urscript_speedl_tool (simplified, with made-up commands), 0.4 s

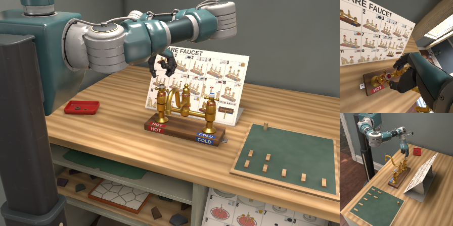R -26 418 1174, 0 100 0, 92 0 38, 40, tips 15 20 124, 23 75 126, 7 75 125, -10 41 65, -22 40 59. Base. Camera 1512, 1 45 89, 100 -2 0

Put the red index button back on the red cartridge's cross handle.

speedl(in_tool([-0.034, -0.032, -0.167, 0.00, 0.00, 0.00]), a=5)
rq_move(148)
set_thumb([0.000, 0.000, 0.000])
set_index([0.000, 0.000, 0.000])
set_middle([0.000, 0.000, 0.000])
set_ring([0.000, -0.003, 0.001])
set_little([-0.001, -0.003, 0.002])
set_base([0.000, 0.000, 0.000])
